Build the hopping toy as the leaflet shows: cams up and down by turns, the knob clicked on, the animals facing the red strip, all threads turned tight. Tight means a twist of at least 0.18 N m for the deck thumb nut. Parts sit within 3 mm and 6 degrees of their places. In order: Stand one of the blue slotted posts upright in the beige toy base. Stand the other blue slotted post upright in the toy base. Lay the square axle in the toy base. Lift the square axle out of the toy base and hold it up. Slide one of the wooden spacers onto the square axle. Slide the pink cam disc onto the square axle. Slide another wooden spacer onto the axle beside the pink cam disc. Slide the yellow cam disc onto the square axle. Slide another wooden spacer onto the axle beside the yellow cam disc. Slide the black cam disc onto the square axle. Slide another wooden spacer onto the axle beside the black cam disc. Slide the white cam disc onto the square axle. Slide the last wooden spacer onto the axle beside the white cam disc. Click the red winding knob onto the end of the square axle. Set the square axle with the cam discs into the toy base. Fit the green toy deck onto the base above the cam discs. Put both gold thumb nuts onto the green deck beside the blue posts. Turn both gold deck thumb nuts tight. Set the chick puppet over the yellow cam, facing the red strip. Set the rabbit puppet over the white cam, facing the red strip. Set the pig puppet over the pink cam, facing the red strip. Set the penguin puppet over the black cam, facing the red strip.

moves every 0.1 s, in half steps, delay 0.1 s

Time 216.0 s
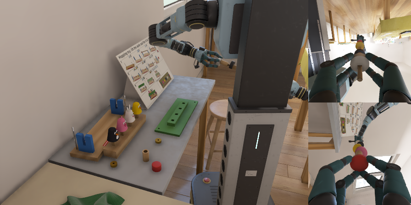C528 R644634556419476553517403482028t519477630i519521630m481505630r481496631e716576525 L583620593582521447555492583025t519521630i519479631m481480631r481521630e500574564

Ri509452461 Lt500508500i500492500m500491500r500508500
Ri509452461 Lt500512500i500488500m500487500r500512500
Ri509452461 Lt499509500i500491500m500491500r500509500
Ri509452461 Li500495500
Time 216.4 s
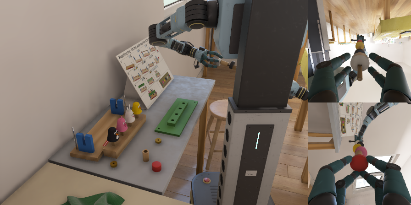C528 R644634556419476553517403483028t519477630i519521630m481505630r481496631e716576525 L583620593582521447555492583044t519531631i519470631m481470631r481530631e500574564

Ri509452461
Ri509452461
Ri509452461
Ri509452461
Ri509452461
Ri509452461
Ri509452461
Ri509452461
Ri509452461
Ri509452461
Ri509452461 L498498499
